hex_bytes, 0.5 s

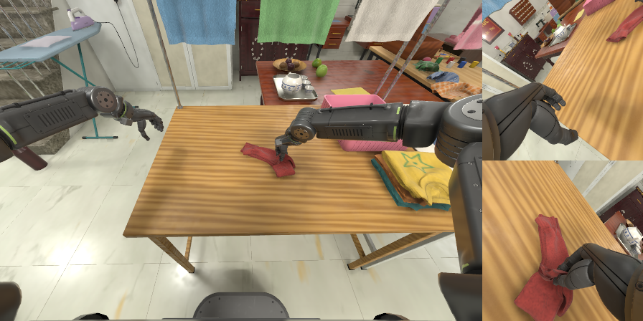R 149 484 448, 6 98 -19, -29 20 94, 0, tips 13 34 105, 19 44 106, 8 45 106, -11 38 102, -23 72 92. L -319 414 503, 0 100 0, -50 0 -87, 46, tips 12 -10 105, 18 -69 105, 3 -69 105, -11 -69 102, -23 -71 92. Base. Head 0 48. Camera 1306, 0 75 67, 100 0 0

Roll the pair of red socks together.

8296367D46288038B7FFF8008008008008008008008008008008008008008008008008008008008008006D9800800800800800800800800800800800800800800800800800800800800
